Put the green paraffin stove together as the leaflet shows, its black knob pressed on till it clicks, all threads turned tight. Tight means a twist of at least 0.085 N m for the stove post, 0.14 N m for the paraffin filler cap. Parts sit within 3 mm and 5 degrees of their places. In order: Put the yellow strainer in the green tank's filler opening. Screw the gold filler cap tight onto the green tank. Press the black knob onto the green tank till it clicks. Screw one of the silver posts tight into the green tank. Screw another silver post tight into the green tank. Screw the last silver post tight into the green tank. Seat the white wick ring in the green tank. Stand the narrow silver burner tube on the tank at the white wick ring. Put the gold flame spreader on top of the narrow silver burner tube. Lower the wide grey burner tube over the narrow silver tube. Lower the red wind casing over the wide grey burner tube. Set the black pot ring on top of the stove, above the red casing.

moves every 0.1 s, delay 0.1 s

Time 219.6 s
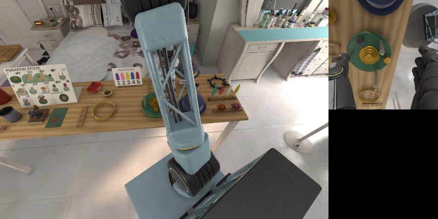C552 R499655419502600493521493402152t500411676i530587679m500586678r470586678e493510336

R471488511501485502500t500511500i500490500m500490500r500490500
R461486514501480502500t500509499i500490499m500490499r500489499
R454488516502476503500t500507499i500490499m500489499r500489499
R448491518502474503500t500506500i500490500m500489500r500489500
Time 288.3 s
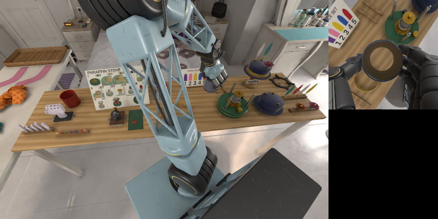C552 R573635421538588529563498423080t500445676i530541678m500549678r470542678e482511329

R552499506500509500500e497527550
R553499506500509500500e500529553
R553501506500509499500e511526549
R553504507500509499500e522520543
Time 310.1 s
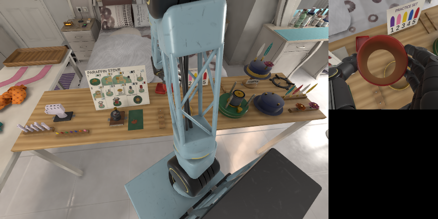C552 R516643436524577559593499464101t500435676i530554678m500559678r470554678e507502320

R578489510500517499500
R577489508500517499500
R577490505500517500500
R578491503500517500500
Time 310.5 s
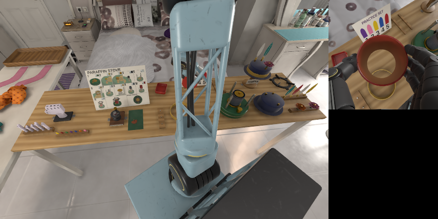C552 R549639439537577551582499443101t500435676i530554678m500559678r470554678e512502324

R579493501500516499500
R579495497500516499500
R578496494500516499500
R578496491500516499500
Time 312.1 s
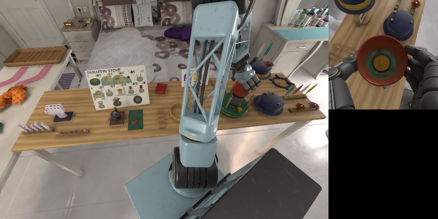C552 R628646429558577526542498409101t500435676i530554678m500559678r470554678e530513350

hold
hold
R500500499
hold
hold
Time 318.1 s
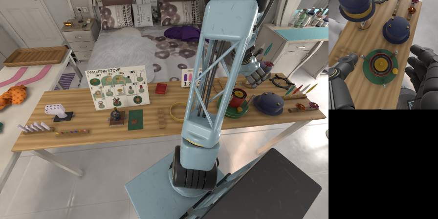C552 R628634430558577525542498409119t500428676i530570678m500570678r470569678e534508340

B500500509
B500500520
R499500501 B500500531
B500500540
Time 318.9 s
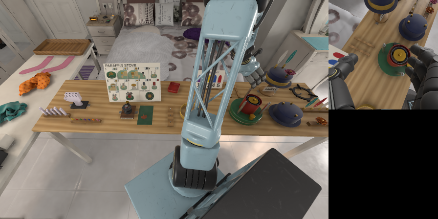C552 R628634430558577526542498409119t500428676i530570678m500570678r470569678e532508340

B500500574
R499499500 B500500577
B500500579
B500500579
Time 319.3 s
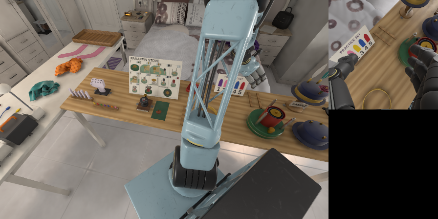C552 R628634430558577526543498410119t500428676i530570678m500570678r470569678e532508340

R500500500 B500500578
B500500576
B500500573
B500500568
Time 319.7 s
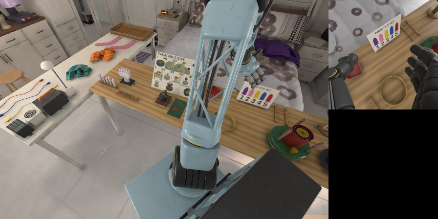C552 R628634430558577526543498409119t500428676i530570678m500570678r470569678e532508340

B500500562
B500500555
R501500499 B500500547
B500500538
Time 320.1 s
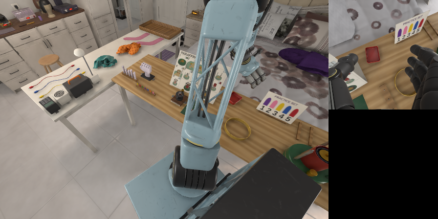C552 R628634430558577526542498409119t500428676i530570678m500570678r470569678e533508340

B500500528
B500500518
R501500499 B500500508
B497500502
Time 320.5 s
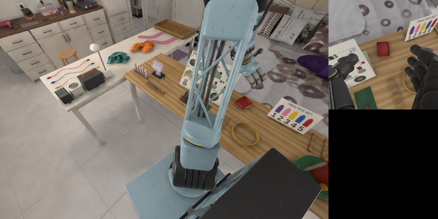C552 R628634430558577526542498409119t500428676i530570678m500570678r470569678e534508340

B491500500
B483500500
R501499499500501500500 B475500499
B468500499
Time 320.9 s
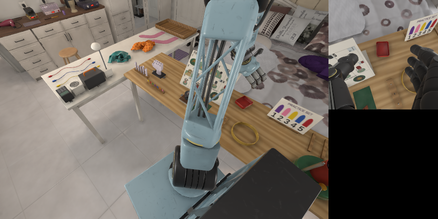C552 R628634430558577526542498409119t500428676i530570678m500570678r470569678e535508338

R501500499500500500500 B462500499
B456500500
B450500500
B444500500
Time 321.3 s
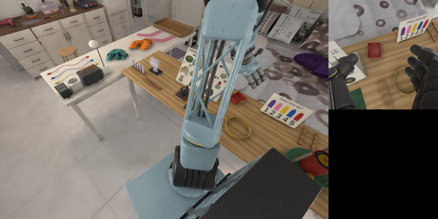C552 R628634429559577525542498409119t500428676i530570678m500570678r470569678e536508338

B439500499
B434500499
B431500499
B428500499
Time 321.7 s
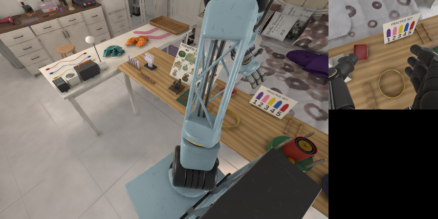C552 R628634430559577525542498409119t500428676i530570678m500570678r470569678e536508337

B427500499
B425500500
B424500500
B424500499
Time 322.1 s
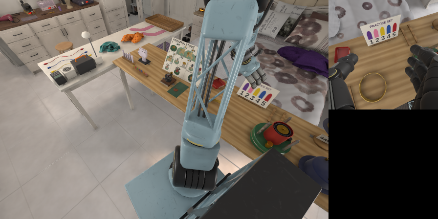C552 R628634430558577525542498409119t500428676i530570678m500570678r470569678e536508337

R500500500 B426500499
B428500499
B430500499
B433500499
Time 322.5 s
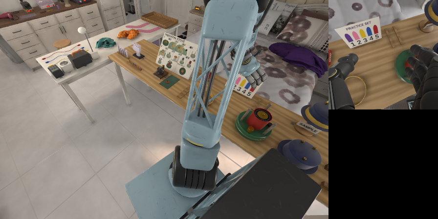C552 R628634430558577525542498409119t500428676i530570678m500570678r470569678e536508337

B436500500
B441500500
B447500500
B453500499
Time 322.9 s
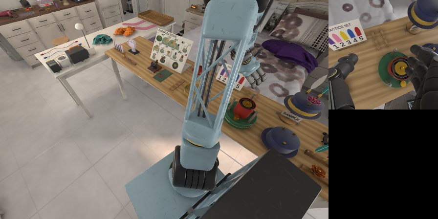C552 R628634430558577526542498409119t500428676i530570678m500570678r470569678e535508338

B458500499
B464500500
B472500500
B479500500
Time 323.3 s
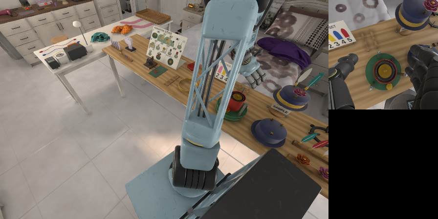C552 R628634430558577526542498409119t500428676i530570678m500570678r470569678e534508339

B487500500
B494500500
B499500494
B500500484
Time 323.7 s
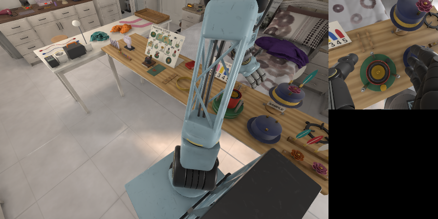C552 R628634430558577526542498409119t500428676i530570678m500570678r470569678e534508340

B500500470
R502500498 B500500458
B500500447
B500500439
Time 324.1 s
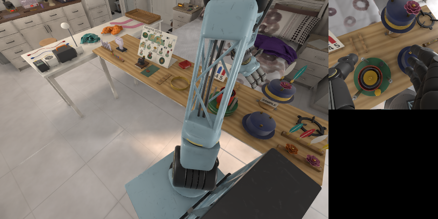C552 R628634429559577525542498409119t500428676i530570678m500570678r470569678e535508340

R501499499 B500500432
B501500427
B500500425
R500500500 B500500426
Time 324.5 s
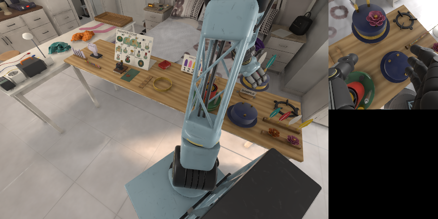C552 R629634429559577525542498409119t500428676i530570678m500570678r470569678e536508340

B500500429
B500500435
R499500501 B500500443
B500500452
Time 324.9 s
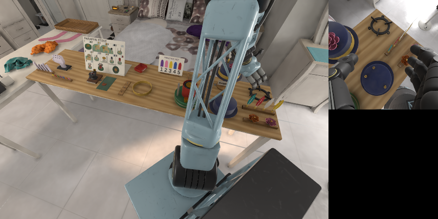C552 R629634429558577525542498409119t500428676i530570678m500570678r470569678e535508340

R499500500 B500500463
R498500501 B500500476
B500500489
R498499501
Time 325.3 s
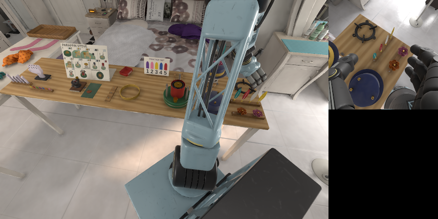C552 R628634430558577526542498409119t500428676i530570678m500570678r470569678e534508340

hold
R500500500
hold
hold
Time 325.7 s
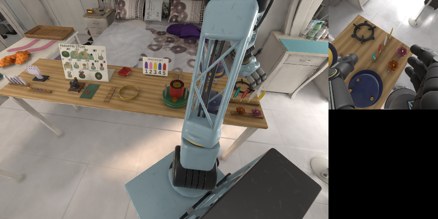C552 R628634430558577525542498409119t500428676i530570678m500570678r470569678e534508340

hold
hold
Rt500497501i500508499m500502500r500508500
Rt500491502i500525496m500509501r500520497
Rt500485501i500542488m500516500r500536491
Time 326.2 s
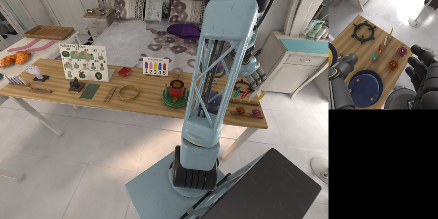C552 R628634430558577525542498409125t500425677i530578678m500573679r470577678e534508340

Rt500487501i500542483m500517500r500545481
Rt500488499m500512499r500534483
Rt500492499i500513491r500519487
Ri500509493r500508494
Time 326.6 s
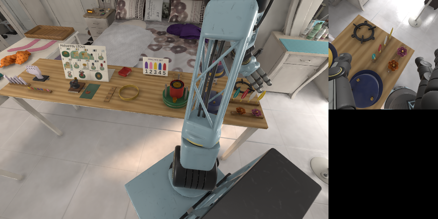C552 R628634430558577525542498409152t500409677i530619662m500590678r470621660e534508340

Rt500498499
Rt500501499m500498500
R503500503502499499500t500505500m500495500
R507500506505497498500t500508500m500492500
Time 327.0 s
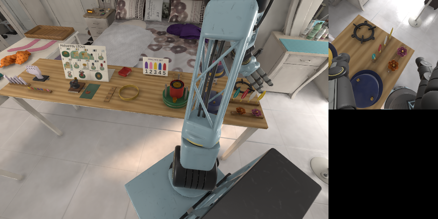C552 R629634430559576527543499409152t500410676i530625656m500588678r470625657e534508340

R512502510507496496500t500510500m500490500
R517503514508495495500t500511500m500490500
R518503517507494496500t500509500m500489500
R518503516506494497500t500507500m500489500
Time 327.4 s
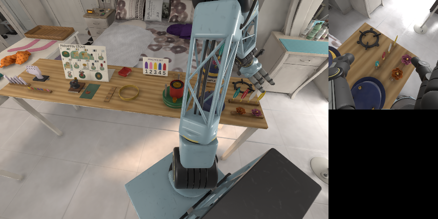C552 R635635436560570538549505413131t500422677i530625657m500575678r470625657e528512349

R518502514506495497500t500506500m500489500e465530548
R517502517505495496500t500506499m500489500e471532546
R523503523506494495500t500507499m500489500e487533544
R532507526507493495500t500507499m500489500e500538546
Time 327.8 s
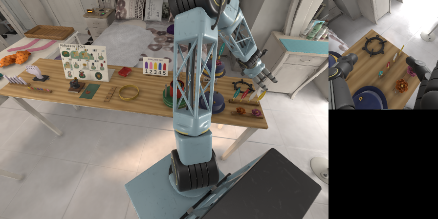C552 R642637444559565548556510418110t500429676i530625657m500562678r470625657e519524367

R536510528506492495500t500508500m500489500
R534513529504492496500t500508500m500495500
R533515527502492497500t500509500m500496500
R533518526501493498500t500509500
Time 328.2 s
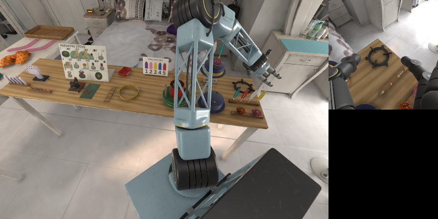C552 R656641456556559558566511425093t500437676i530625657m500553678r470625657e526538382

R532522526499494499500t500506500m500499500
R530525525497494500500t500501500i500498501m500492499r500499501
R529527523494494502500t500498500i500499500m500499500r500500499
R528529521493495503500t500501500
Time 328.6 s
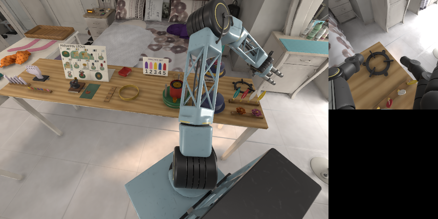C552 R668652467551562560572508431084t500441676i530623658m500548678r470624658e541548389

R527531519492495503500t500504500i500502499r500501499e540525508
R524534518491496504500t500505500e535531511
R522536516491496505500e530537514
R520538512491497505500t500506500i500497503m500490499r500502498
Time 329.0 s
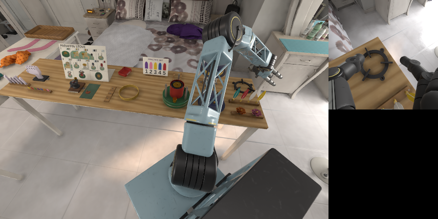C552 R678666475543572554576504435083t500445676i530625656m500551678r470622659e556561394

R517540509491498505500t500502500i500499500m500501500r500503497
R514539508491498505500m500502500
R512537506492498504500i500501499r500504496
R509535504492499504500i500505496
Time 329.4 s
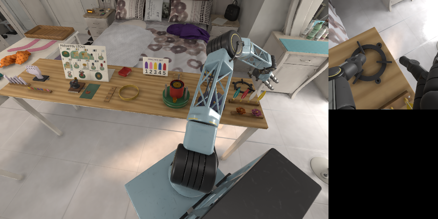C552 R684682478536582545578500437080t500447676i530620661m500551678r470622660e564579399

R505529503494500503500i500505496
R503523502495500502500r500503497e506526506
R502514501497500501500e504519505
R501509500498500501500
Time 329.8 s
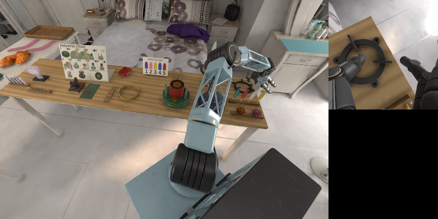C552 R686693478533586538578498437081t500447676i530624658m500551678r470621660e568591402

R501504500
Rr500503497
hold
hold
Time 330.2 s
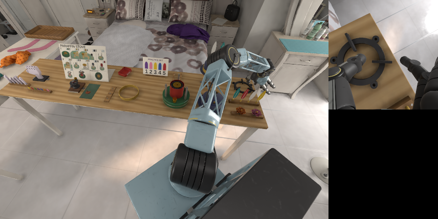C552 R686694478533587538578498437081t500447676i530624658m500551678r470620661e568592402

R499504499r500503497
R498510497
R497519496r500503497
R498524496r500503497
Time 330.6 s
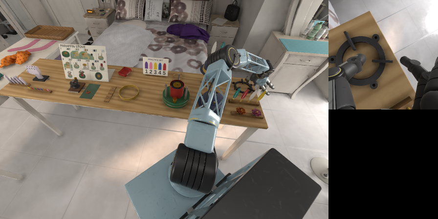C552 R685698478533587538578498437081t500447676i530624658m500551678r470618663e568593403

R498524498r500503497
R499520499r500503497
R500512499
R500508499r500505496
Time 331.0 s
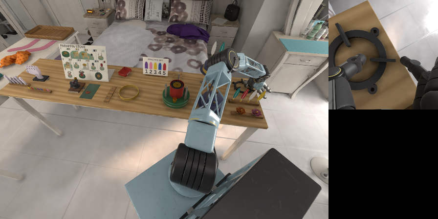C552 R685707477533587538578498437081t500447676i530624658m500551678r470616665e570597403

hold
hold
Rr500505496
Rr500505496
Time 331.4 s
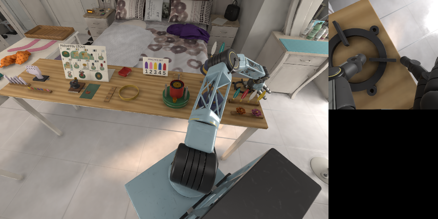C552 R685708477533586538578498437081t500447676i530624658m500551678r470621661e570597403

Rt500501500i500501499m500498500
Rt500505500m500495500
hold
Rt500505500m500495500
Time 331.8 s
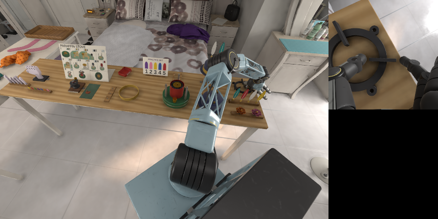C552 R685707477533586538578498437075t500450676i530623659m500548678r470625657e570597403

Rt500505500m500495500
Rt500505500m500495500
Rt500505500m500495500
Rt500505500m500495500
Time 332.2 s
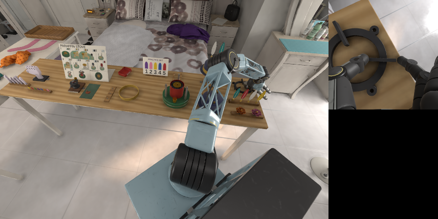C552 R685707477533586538578498437065t500455676i530623659m500543678r470625657e570597403

Rt500505500m500495500
Rt500500499m500495500
Rt500506499m500491499r500499501
Rt500518496i500498501m500473493r500495504
Rt500530492i500495504m500458485r500493506
Rt500533490i500492507m500455482r500493506
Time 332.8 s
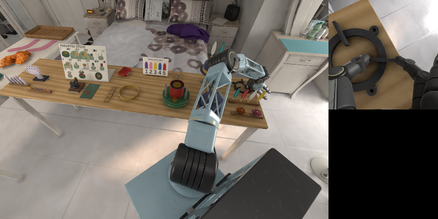C552 R685708477533586538578498437058t500457676i530618663m500538678r470621660e570597403

Rt500534490i500493505m500454481r500492506
R500496500t500533490i500495504r500492506
R500492500i500496503m500453481r500492506e498497500
R500482500i500494504r500492505e496492500
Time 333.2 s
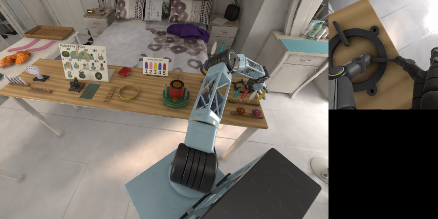C552 R685707477533587538578497437057t500458676i530611668m500538678r470612667e570597403

R499474500i500496502r500492505e495488500
R499472500
R499477499i500498501r500493504
R499486500i500495503r500494503
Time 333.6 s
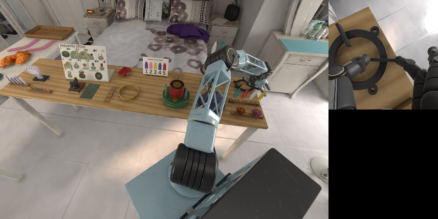C552 R685697477534586537578497437057t500458676i530606671m500538678r470604672e567592403

Ri500494504
R500498499i500495502r500496502
R500498499501499501500i500498501r500496502
hold
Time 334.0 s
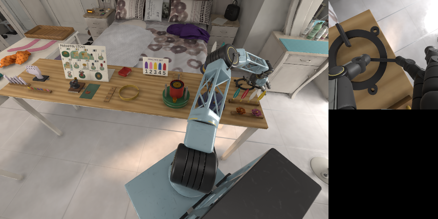C552 R685696477534587537578497438057t500458676i530600674m500538678r470598675e567591402

R499498500501500502500i500497501r500497501
hold
hold
R500491499i500497501r500499500
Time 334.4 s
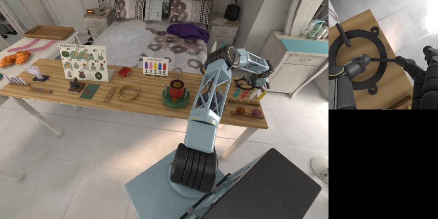C552 R685696477533587537578497438057t500458676i530597675m500538678r470595676e568591402

R499483499
R498470499
R496460498
R492449496501499501500e486471495
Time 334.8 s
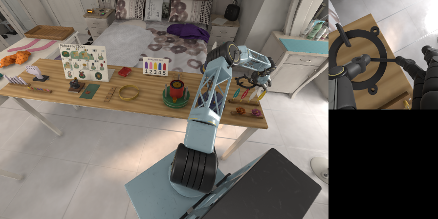C552 R684686477533587537578497438057t500458676i530595676m500538678r470594676e566585401

R488443492501498501500e482465493
R481441489501497501500e480456489
R475444484501495502500
R467452477501493502500
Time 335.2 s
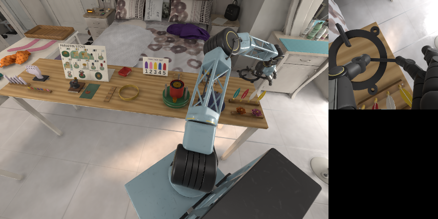C552 R677663472531586540581498441057t500458676i530595676m500538678r470594676e557568397

R460461472501491502500
R454470468500489502500e471449475
R451478466500488502500
R448485465500488503500
